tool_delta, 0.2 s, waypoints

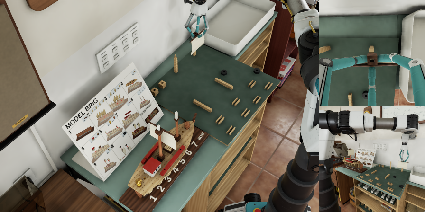R 123 1141 1425, -5 100 5, 94 3 35, 19, tips 0 -16 199, 15 9 199, -12 7 198. Base. Camera 2112, -4 76 64, 100 6 0

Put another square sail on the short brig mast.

R501499499500500500485t500504499i495495498m503498499 B500500500
